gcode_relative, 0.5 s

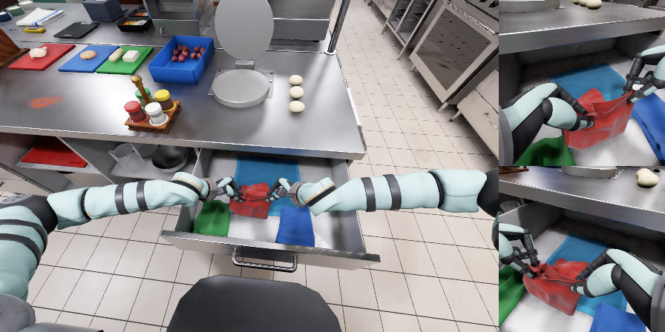R 422 -17 778, -18 58 -79, 97 -1 -23, 0, tips 13 32 105, 14 43 105, 5 38 53. L 419 70 767, -19 -63 -75, -97 1 24, 0, tips 13 -30 106, 14 -43 105, 6 -38 53. Base. Head 6 46. Camera 154 8 1327, 57 7 -82, 10 -100 -2

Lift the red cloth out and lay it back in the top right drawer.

T1 G91 G1 X22.0 Y0.9 Z-15.3 A-0.2 B3.1 C0.1 S0.0
T2 G91 G1 X20.6 Y-0.5 Z-12.4 A0.5 B3.3 C0.0 S0.0
